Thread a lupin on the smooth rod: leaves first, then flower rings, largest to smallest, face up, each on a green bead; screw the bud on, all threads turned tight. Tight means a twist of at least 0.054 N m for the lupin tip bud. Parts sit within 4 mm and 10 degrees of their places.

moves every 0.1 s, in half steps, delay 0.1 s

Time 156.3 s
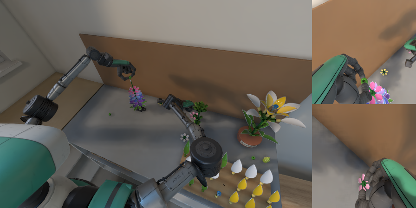C550 R531683377530593478560500580011t517528606i518565608m507544574r490540566l478539559e527617288 L451624403522595479431500428003t518466606i519441608m506455563r490457556l478458551e363609344

R516506500 L498508501
R531512500 L498516501
R543518499 L498522501
R543518499 L499526498
R543518499 L499542498
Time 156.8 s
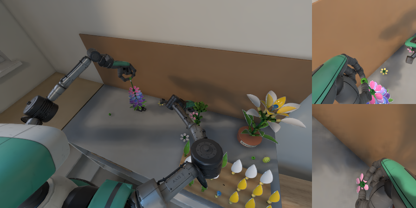C550 R536686377530593477560500580011t517528606i518565608m507544574r490540566l478539559e528618288 L450627403522595479431500428003t518466606i519441608m506455563r490457556l478458551e363610344

R536518499 L499560498
R523520499 L500572500e484532503
R510518500t500503500i500497500 L500570500
R502510499t500505500i500495500 L500552500
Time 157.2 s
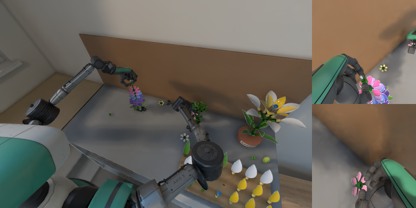C550 R543690377530593477560500580011t517528606i518565608m507544574r490540566l478539559e528620287 L450638403522595479431500428003t518466606i519441608m506455563r490457556l478458551e360616345

L499534498
Rt500503500i500495500 L499514498
Ri501495500
Rt500502500i501495500
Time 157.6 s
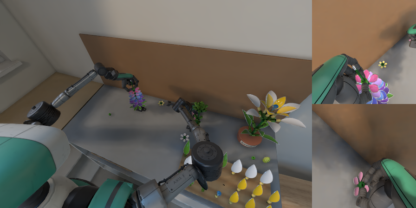C550 R544691377530593477560500580004t517533606i518560608m507544574r490540566l478539559e528620287 L450646403522595479431500428003t519466606i519441608m506455563r490457556l478458551e358620345

Rt500499499i500499499
Rt501502498i500498498m500500498r500500498l501500499
Rt502505497i501496497m500500497r500500497l501500497
Rt501506497m500500497r500500497
